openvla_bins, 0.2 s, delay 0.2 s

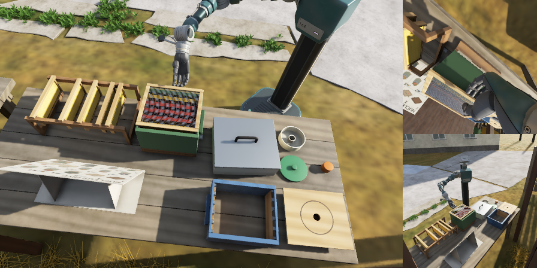R -118 -234 1094, -10 86 -50, -5 49 87, 23, tips 15 28 124, 21 66 125, 4 66 125, -13 66 121, -28 68 109. Base. Camera 1052, 5 -49 -87

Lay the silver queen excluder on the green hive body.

127 133 125 128 128 128 59 128 128 128 128 128 128 128 128 128 128 128 128 128 128 128 128 128 128
